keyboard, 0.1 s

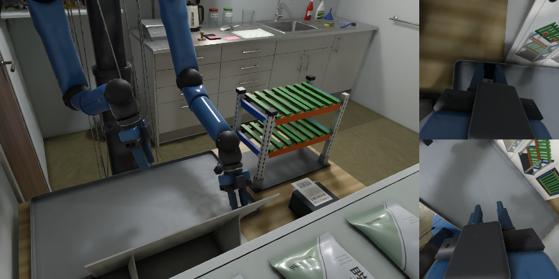R -162 558 691, 32 92 -22, -18 -17 -97, 35. L 136 708 652, 23 81 -54, -92 -1 -39, 25. Base. Camera 730, 3 56 83, 100 -5 0

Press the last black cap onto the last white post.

L> r11 x25
